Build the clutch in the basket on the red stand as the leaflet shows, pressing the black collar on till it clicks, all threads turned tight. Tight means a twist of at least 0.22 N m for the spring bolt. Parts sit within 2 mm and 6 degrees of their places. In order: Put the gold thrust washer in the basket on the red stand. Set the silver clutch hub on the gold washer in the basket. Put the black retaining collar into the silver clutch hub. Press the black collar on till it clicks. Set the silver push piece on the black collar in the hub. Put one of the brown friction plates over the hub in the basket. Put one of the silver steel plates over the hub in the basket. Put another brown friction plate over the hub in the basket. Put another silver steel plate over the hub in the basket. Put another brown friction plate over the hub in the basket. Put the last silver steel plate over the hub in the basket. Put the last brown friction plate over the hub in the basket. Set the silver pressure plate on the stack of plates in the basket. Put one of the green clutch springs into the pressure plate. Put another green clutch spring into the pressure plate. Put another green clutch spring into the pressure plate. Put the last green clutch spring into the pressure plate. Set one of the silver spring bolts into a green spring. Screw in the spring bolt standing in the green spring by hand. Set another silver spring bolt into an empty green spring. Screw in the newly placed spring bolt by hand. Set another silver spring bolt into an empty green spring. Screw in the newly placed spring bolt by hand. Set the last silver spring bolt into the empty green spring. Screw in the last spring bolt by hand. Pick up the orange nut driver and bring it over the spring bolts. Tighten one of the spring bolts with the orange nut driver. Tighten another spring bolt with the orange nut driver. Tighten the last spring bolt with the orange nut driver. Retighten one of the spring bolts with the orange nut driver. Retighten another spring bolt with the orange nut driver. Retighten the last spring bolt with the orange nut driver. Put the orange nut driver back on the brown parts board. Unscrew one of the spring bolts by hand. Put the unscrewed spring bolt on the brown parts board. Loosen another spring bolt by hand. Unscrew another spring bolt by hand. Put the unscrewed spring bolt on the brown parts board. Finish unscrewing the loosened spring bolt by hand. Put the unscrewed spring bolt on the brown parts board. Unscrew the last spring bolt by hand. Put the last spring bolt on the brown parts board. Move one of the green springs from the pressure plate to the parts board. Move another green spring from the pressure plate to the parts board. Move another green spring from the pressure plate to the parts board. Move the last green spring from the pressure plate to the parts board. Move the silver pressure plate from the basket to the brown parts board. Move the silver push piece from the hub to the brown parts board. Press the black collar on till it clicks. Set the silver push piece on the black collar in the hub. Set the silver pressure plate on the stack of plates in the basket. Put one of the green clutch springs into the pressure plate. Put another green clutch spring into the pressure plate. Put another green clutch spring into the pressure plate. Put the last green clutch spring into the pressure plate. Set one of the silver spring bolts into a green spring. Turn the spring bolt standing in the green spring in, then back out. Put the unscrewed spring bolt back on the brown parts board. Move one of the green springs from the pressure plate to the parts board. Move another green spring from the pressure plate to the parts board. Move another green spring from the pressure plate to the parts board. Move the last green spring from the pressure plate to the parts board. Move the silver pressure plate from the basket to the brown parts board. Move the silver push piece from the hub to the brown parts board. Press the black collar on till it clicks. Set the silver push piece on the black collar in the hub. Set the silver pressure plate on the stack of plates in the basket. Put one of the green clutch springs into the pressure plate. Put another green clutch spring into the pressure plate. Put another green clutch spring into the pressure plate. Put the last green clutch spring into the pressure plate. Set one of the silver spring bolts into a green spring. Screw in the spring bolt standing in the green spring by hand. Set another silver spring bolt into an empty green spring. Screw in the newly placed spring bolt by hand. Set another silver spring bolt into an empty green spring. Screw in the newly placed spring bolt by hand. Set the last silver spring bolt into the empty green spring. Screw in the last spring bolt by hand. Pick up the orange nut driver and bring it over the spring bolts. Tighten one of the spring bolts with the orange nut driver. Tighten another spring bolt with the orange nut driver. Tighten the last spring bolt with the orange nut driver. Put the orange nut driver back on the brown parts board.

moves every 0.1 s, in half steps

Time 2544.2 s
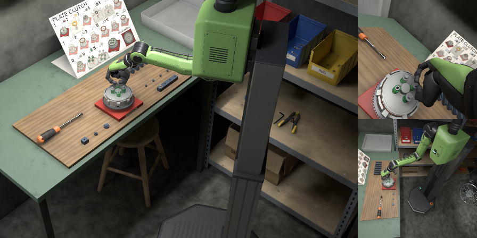C543 R450833664500600500412500548000t512537606i525554609m507544570r490541562e544789640

Rt496498500i502502500
Ri502503500
Rt500497500i500504500
Rt506497500i496505500
Rt510497500i492504500
